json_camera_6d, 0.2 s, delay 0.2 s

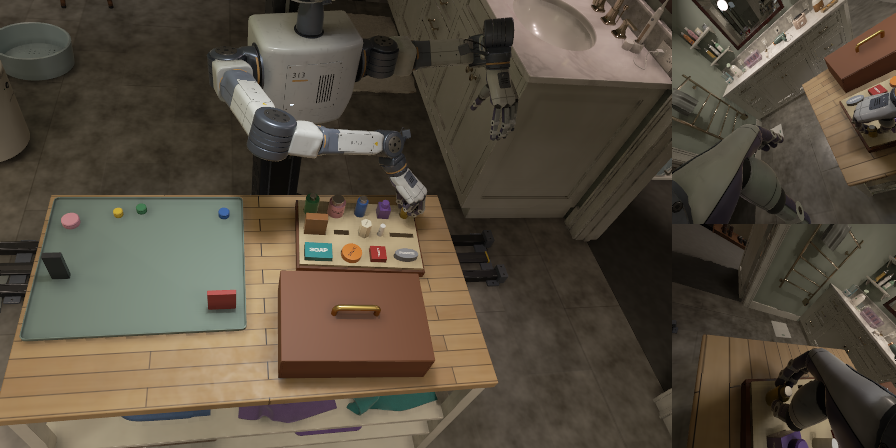R 199 -46 1478, -13 62 78, 86 46 -23, 16, tips 15 31 124, 23 62 125, 6 62 125, -10 43 56, -22 42 50. L 397 -275 1399, -15 61 77, -33 -77 55, 96, tips 15 12 123, 21 -106 124, 4 -106 125, -13 -107 122, -28 -104 102. Base. Camera 1153, 15 -61 -77
{"right": {"position": [0.199, -0.046, 1.478], "rotation": [0.500, -0.634, 0.590, 0.856, 0.465, -0.226], "gripper": 0.016, "thumb": [0.015, 0.031, 0.124], "index": [0.023, 0.062, 0.125], "middle": [0.006, 0.062, 0.125], "ring": [-0.010, 0.043, 0.056], "little": [-0.022, 0.042, 0.050]}, "left": {"position": [0.397, -0.275, 1.399], "rotation": [-0.931, 0.174, -0.321, -0.332, -0.770, 0.545], "gripper": 0.096, "thumb": [0.015, 0.012, 0.123], "index": [0.021, -0.106, 0.124], "middle": [0.004, -0.106, 0.125], "ring": [-0.013, -0.107, 0.122], "little": [-0.028, -0.104, 0.102]}, "base": [0.000, 0.000, 0.000]}

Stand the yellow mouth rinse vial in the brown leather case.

{"right": {"position": [0.199, -0.050, 1.473], "rotation": [0.500, -0.634, 0.590, 0.856, 0.465, -0.226], "gripper": 0.026, "thumb": [0.015, 0.025, 0.124], "index": [0.023, 0.068, 0.126], "middle": [0.006, 0.068, 0.125], "ring": [-0.010, 0.043, 0.057], "little": [-0.022, 0.041, 0.051]}, "left": {"position": [0.397, -0.275, 1.399], "rotation": [-0.931, 0.174, -0.321, -0.332, -0.770, 0.545], "gripper": 0.096, "thumb": [0.015, 0.012, 0.123], "index": [0.021, -0.106, 0.124], "middle": [0.004, -0.106, 0.125], "ring": [-0.013, -0.107, 0.122], "little": [-0.028, -0.104, 0.102]}, "base": [0.000, 0.000, 0.000]}
